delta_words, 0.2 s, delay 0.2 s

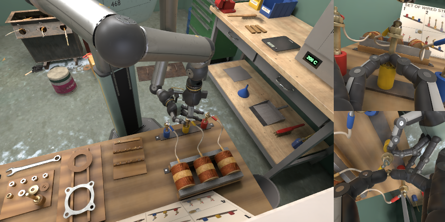R 114 611 501, 0 100 -1, 6 1 100, 4, tips 0 -13 129, 23 84 143, 0 9 131, -23 78 145. L 109 698 515, 42 -19 -88, -91 -10 -41, 0, tips 0 9 144, 23 -95 136, 0 -5 147, -23 -92 137. Base. Camera 762, 2 77 64, 100 -3 0

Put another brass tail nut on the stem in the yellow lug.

R down 1 near 3 tipaway 0 close 4t500509495i500505497m500486491r500500500 L right 3 near 7 tipaway 0 open 1t500495499i500498499m500512496r500500501 B500500500
